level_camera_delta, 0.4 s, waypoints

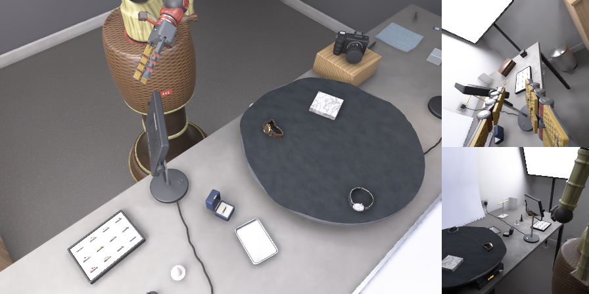R -243 695 799, -33 35 -87, -59 65 48, 37. Camera 1012, 0 81 59, 100 0 0

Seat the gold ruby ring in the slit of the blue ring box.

R469507459500517469485
